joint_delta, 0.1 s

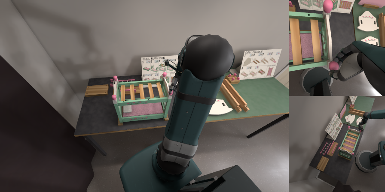R joints 41 14 112 54 26, 383 -242 338, -24 55 -80, 31 -73 -60, 22, tips 14 28 124, 21 67 125, 4 64 125. Torso joints 727. Base. Camera 8 139 895, 57 -29 -77, -45 -89 0

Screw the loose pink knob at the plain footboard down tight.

R514475534491793485t503516496i499495499m500495499
